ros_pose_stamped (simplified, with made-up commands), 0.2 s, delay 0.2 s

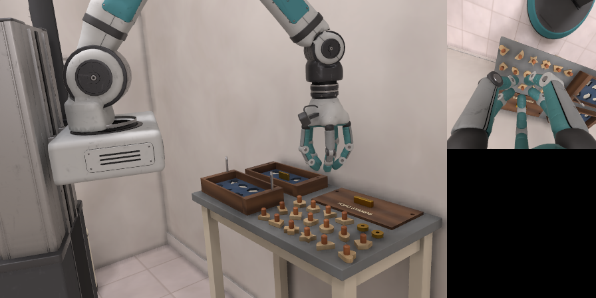R 526 -37 202, -1 0 -100, 25 97 0, 27, tips 0 -22 147, 21 -7 147, 12 17 147, -12 18 147, -21 -7 147. Base. Camera 136 -840 463, 19 95 -24, 97 -21 -8
pose: {position: {x: 0.5256, y: -0.0369, z: 0.2017}, orientation: {x: -0.124, y: -0.992, z: -0.001, w: 0.005}}
gripper: {position: 0.0270}
thumb: {thumb_x: 0.0000, thumb_y: -0.0216, thumb_z: 0.1469}
index: {index_x: 0.0207, index_y: -0.0070, index_z: 0.1468}
middle: {middle_x: 0.0124, middle_y: 0.0171, middle_z: 0.1467}
ring: {ring_x: -0.0125, ring_y: 0.0178, ring_z: 0.1467}
little: {little_x: -0.0205, little_y: -0.0065, little_z: 0.1468}
base: {forward: 0.0000, left: 0.0000, turn_left: 0.000}

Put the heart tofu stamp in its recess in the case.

pose: {position: {x: 0.5317, y: -0.0867, z: 0.1103}, orientation: {x: -0.233, y: -0.972, z: 0.002, w: -0.001}}
gripper: {position: 0.0268}
thumb: {thumb_x: 0.0000, thumb_y: -0.0215, thumb_z: 0.1469}
index: {index_x: 0.0206, index_y: -0.0071, index_z: 0.1468}
middle: {middle_x: 0.0132, middle_y: 0.0177, middle_z: 0.1466}
ring: {ring_x: -0.0131, ring_y: 0.0185, ring_z: 0.1466}
little: {little_x: -0.0203, little_y: -0.0066, little_z: 0.1468}
base: {forward: -0.0001, left: -0.0001, turn_left: 0.000}
